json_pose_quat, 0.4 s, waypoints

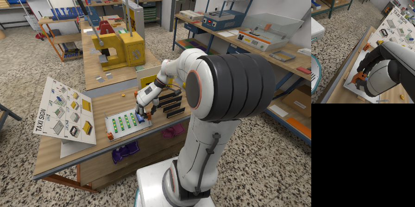R 438 51 134, -2 1 -100, -14 99 2, 19, tips 22 45 176, 34 86 178, 9 85 177, -15 61 80, -31 59 72. Base. Head -17 48. Camera 16 134 712, 63 -19 -75, -29 -96 0
{"arm": {"position": [0.438, 0.051, 0.134], "rotation": [0.010, 0.072, -0.997, -0.008], "gripper": 0.019, "thumb": [0.022, 0.045, 0.176], "index": [0.034, 0.086, 0.178], "middle": [0.009, 0.085, 0.177], "ring": [-0.015, 0.061, 0.080], "little": [-0.031, 0.059, 0.072]}, "base": [0.000, 0.000, 0.000], "head": [-0.294, 0.846]}

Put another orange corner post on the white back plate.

{"arm": {"position": [0.438, 0.051, 0.084], "rotation": [0.011, 0.072, -0.997, -0.008], "gripper": 0.005, "thumb": [0.023, 0.055, 0.173], "index": [0.033, 0.080, 0.176], "middle": [0.009, 0.080, 0.175], "ring": [-0.015, 0.061, 0.079], "little": [-0.030, 0.058, 0.073]}}
